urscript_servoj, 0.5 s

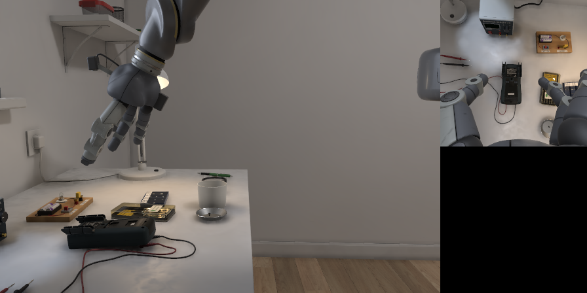R joints -52 48 -17 93 44 16 41, 617 476 200, 38 33 -86, 69 -72 3, 103, tips 0 -64 176, 30 124 157, 0 62 178, -30 125 157. Torso joints 833. Camera -101 808 313, 74 -66 -15, -66 -75 0
servoj([-0.9156, 0.8419, -0.2898, 1.6203, 0.7746, 0.2836, 0.7220])
rq_move(83)
set_thumb([0.000, -0.064, 0.176])
set_index([0.030, 0.124, 0.157])
set_middle([0.000, 0.062, 0.178])
set_ring([-0.030, 0.125, 0.157])
set_torso([0.833])

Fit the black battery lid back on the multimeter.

halt
